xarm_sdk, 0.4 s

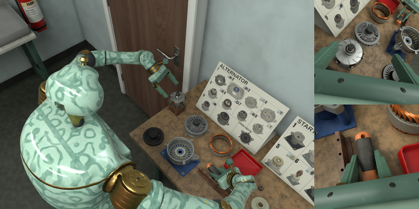R 467 -274 21, 4 70 -71, 100 -6 0, 33. L 561 157 198, 18 -75 -63, -93 -35 15, 110. Base. Camera -71 -521 1283, 38 47 -80, 76 -65 -3
right.set_servo_cartesian([467.0, -274.2, 21.0, -179.9, -44.5, 86.3])
right.set_gripper_position(251)
left.set_servo_cartesian([561.1, 157.2, 197.9, 166.8, -49.7, -59.2])
left.set_gripper_position(850)
base.move(0.0, 0.0, 0.0)

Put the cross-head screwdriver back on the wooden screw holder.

right.set_servo_cartesian([467.5, -274.0, 17.2, -180.0, -44.5, 86.3])
right.set_gripper_position(1)
left.set_servo_cartesian([579.1, 186.3, 147.9, 180.6, -51.5, -75.2])
base.move(0.0, 0.1, 0.0)
